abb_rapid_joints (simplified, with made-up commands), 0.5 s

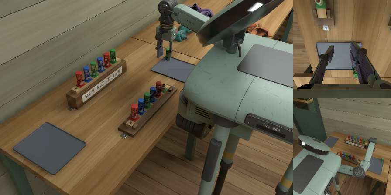R joints 97 107 -73 94 -71 105 -88, 563 -364 143, 0 1 -100, 100 0 0, 42. Torso joints 552. Base. Camera -26 730 882, 41 -65 -63, -84 -54 1
MoveAbsJ [97.0,106.8,-73.1,93.7,-70.9,105.1,-88.1], v10, fine, tool0;
g_MoveTo 42.1;
Set_torso [552.5];
Set_base [0.0,0.0,0.0];

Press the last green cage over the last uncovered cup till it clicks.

MoveAbsJ [85.9,106.1,-79.6,66.8,-78.9,105.4,-106.0], v300, fine, tool0;
